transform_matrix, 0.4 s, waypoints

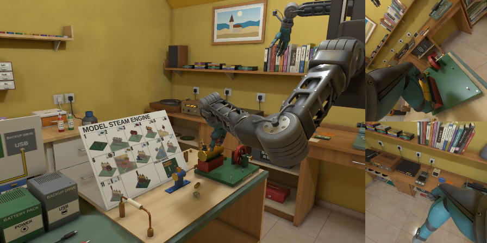R 492 -417 559, 36 34 -87, 4 -94 -34, 96, tips 15 -12 123, 21 106 124, 4 106 125, -13 107 122. L 430 254 154, 21 2 -98, -12 99 -1, 36, tips 15 -12 124, 15 -83 125, 6 -43 74, -10 -40 66. Base. Camera -122 1103 503, 64 -73 -24, -75 -66 1
right matrix: 0.933 0.040 0.359 0.492 -0.089 -0.938 0.335 -0.417 0.350 -0.344 -0.871 0.559; gripper: 0.096; thumb: 0.015 -0.012 0.123; index: 0.021 0.106 0.124; middle: 0.004 0.106 0.125; ring: -0.013 0.107 0.122
left matrix: -0.970 -0.118 0.211 0.430 -0.117 0.993 0.016 0.254 -0.211 -0.009 -0.977 0.154; gripper: 0.036; thumb: 0.015 -0.012 0.124; index: 0.015 -0.083 0.125; middle: 0.006 -0.043 0.074; ring: -0.010 -0.040 0.066
base: 0.000 0.000 0.000

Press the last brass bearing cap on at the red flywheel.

right matrix: 0.933 0.039 0.359 0.492 -0.089 -0.939 0.333 -0.417 0.349 -0.343 -0.872 0.559
left matrix: -0.928 -0.201 0.313 0.432 -0.190 0.980 0.065 0.340 -0.320 0.001 -0.947 0.132; thumb: 0.015 -0.011 0.124; middle: 0.006 -0.043 0.073; ring: -0.010 -0.040 0.065
